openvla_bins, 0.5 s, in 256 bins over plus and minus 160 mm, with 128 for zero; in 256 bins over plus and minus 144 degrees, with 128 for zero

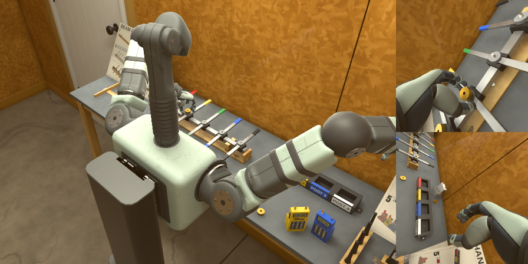R 536 57 1023, 3 76 65, 5 -65 76, 35, tips 12 15 104, 20 63 105, 6 63 105, -9 34 55. L -47 -94 1568, 1 77 64, -79 40 -46, 36, tips 12 -16 104, 21 -64 105, 5 -64 104, -8 -34 52. Base. Camera 1031, -2 -76 -65

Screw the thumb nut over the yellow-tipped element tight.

128 128 128 128 128 128 111 128 128 128 128 128 128 128 128 128 128 128 128 128 128 127 127 99 103 88 128 123 129 127 133 128 128 133 129 128 128 129 128 128 128
